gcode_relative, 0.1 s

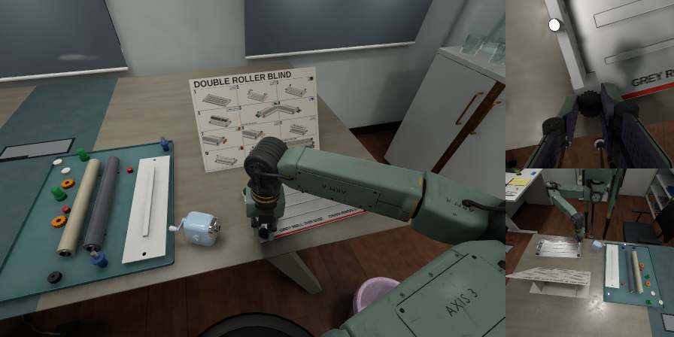R 573 -14 789, 0 0 -100, 5 -100 0, 22. Base. Head 2 45. Camera 238 2 1344, 71 2 -70, 3 -100 0

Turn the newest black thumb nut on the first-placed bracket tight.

G91 G1 X0.0 Y0.0 Z0.0 A0.0 B0.0 C10.8 S36.7
